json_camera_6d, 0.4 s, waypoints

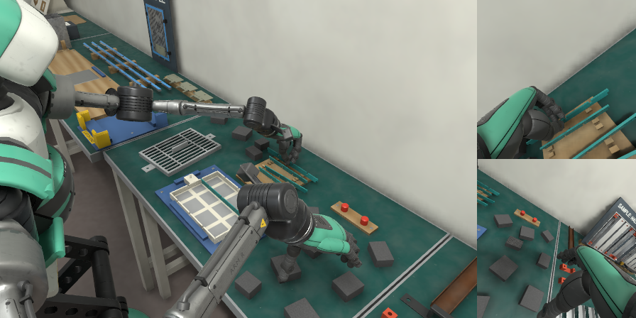R 130 181 652, 2 82 58, 91 -25 33, 96, tips 15 -12 123, 21 106 124, 4 106 125, -13 107 122, -28 104 102. L 148 2 1094, 8 79 60, -80 41 -44, 0, tips 15 -40 124, 24 -54 126, 6 -54 125, -9 -40 63, -21 -39 57. Base. Camera 670, -2 -82 -58
{"right": {"position": [0.130, 0.181, 0.652], "rotation": [-0.411, -0.522, 0.747, 0.912, -0.249, 0.327], "gripper": 0.096, "thumb": [0.015, -0.012, 0.123], "index": [0.021, 0.106, 0.124], "middle": [0.004, 0.106, 0.125], "ring": [-0.013, 0.107, 0.122], "little": [-0.028, 0.104, 0.102]}, "left": {"position": [0.148, 0.002, 1.094], "rotation": [0.601, 0.447, -0.663, -0.796, 0.415, -0.442], "gripper": 0.000, "thumb": [0.015, -0.040, 0.124], "index": [0.024, -0.054, 0.126], "middle": [0.006, -0.054, 0.125], "ring": [-0.009, -0.040, 0.063], "little": [-0.021, -0.039, 0.057]}, "base": [0.000, 0.000, 0.000]}

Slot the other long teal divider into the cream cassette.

{"right": {"position": [0.130, 0.181, 0.652], "rotation": [-0.411, -0.522, 0.747, 0.912, -0.249, 0.327], "gripper": 0.096, "thumb": [0.015, -0.012, 0.123], "index": [0.021, 0.106, 0.124], "middle": [0.004, 0.106, 0.125], "ring": [-0.013, 0.107, 0.122], "little": [-0.028, 0.104, 0.102]}, "left": {"position": [0.126, -0.021, 1.055], "rotation": [0.354, 0.530, -0.770, -0.930, 0.282, -0.234], "gripper": 0.000, "thumb": [0.016, -0.047, 0.122], "index": [0.023, -0.050, 0.125], "middle": [0.006, -0.052, 0.124], "ring": [-0.010, -0.040, 0.058], "little": [-0.021, -0.040, 0.053]}, "base": [0.001, 0.000, 0.000]}
